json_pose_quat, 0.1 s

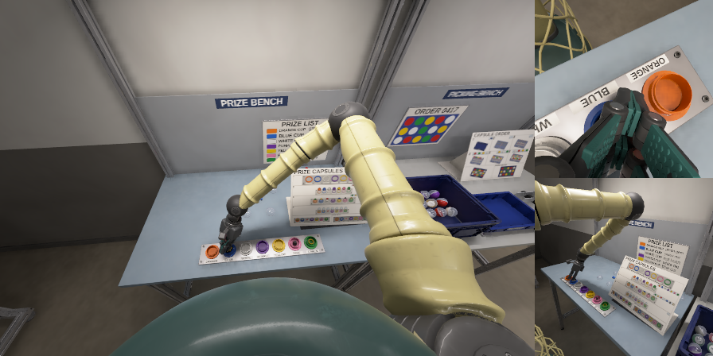R 485 114 48, -30 35 -88, 76 65 0, 0. Base. Camera 130 -14 827, 69 -12 -71, -17 -99 0
{"arm": {"position": [0.485, 0.114, 0.048], "rotation": [0.218, -0.405, -0.882, -0.100], "gripper": 0.000}, "base": [0.000, 0.000, 0.000]}

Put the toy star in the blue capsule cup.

{"arm": {"position": [0.482, 0.113, 0.045], "rotation": [0.219, -0.401, -0.884, -0.099]}}
